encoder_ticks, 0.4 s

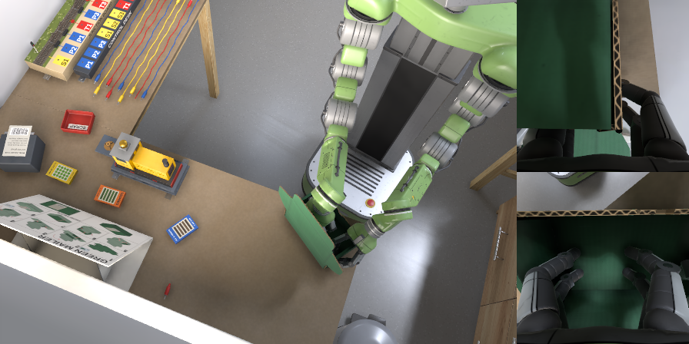R joints -20 10 63 37 54 -140 7, 551 -24 837, 1 0 -100, 38 93 0, 63, tips 18 -40 147, 18 39 146, -18 39 146, -18 -40 146. L joints -5 -21 64 69 36 -79 -85, 627 93 859, 68 -28 -67, 38 92 0, 5, tips 19 11 144, 18 -10 144, -18 -10 144, -18 10 143. Torso joints 614. Base. Camera 1020 27 2281, -33 -19 -92, -55 84 2
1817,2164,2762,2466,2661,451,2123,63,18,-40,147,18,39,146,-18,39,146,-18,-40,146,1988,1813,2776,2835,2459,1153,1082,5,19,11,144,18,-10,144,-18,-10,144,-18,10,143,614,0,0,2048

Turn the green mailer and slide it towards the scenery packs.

1808,2144,2811,2465,2665,425,2152,73,18,-42,147,18,47,147,-18,43,146,-18,-44,147,1986,1816,2777,2830,2455,1145,1087,0,19,-8,133,18,18,127,-18,17,129,-18,-17,128,613,0,0,2048
